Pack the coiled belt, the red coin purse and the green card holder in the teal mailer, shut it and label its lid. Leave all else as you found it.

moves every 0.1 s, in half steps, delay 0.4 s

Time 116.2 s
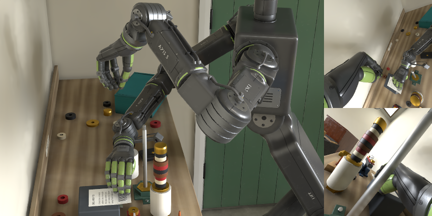C527 R476715544500573432500432427015t516531625i521561626m504562626r487565621l472566609e511673655 L473638553500600500582500443000t515459624i521449626m504450625r487449621l473447609e531625485

Rt500499500i500501500m500495500r500495500l500495500
Rt500503499i500497499m500499499r500491500l500491500
Rt501508497i500495498m500499499r500491500
R501498501
Rm500498499l501497500
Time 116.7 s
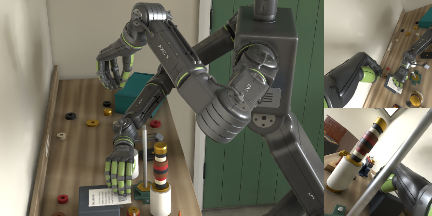C527 R476715544500573432500432427005t515535625i521554626m504554626r487557622l472559609e511673655 L473638553500600500582500443000t515459624i521449626m504450625r487449621l473447609e531625485

Rt500507498
hold
Rt500508498r500498499
Rt500509497i499495498
R501496501t500510497i499494498m501498499r501498499
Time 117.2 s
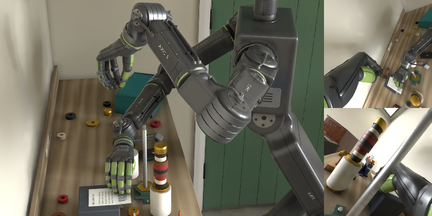C527 R476715544500573432500432427003t515536624i521553625m504554625r487549622l472551609e511673654 L473638553500600500582500443000t515459624i521449626m504450625r487449621l473447609e531625485

Rt501511497m501497499
Rt501512496i500493498
R503496503t500513496i500492497m500497499
R503494500t500514496i499491497m500496499
R503494500t501515495l500499500
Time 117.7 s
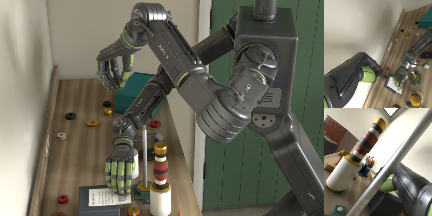C527 R476715544500573432500432427001t515537624i521553625m504553625r488549622l473550609e511672654 L473638553500600500582500443000t515459624i521449626m504450625r487449621l473447609e531625485

Ri499490496r500497499
R503498503t501515494i499489495m500496498
R503498503
hold
Ri500489496r501496498
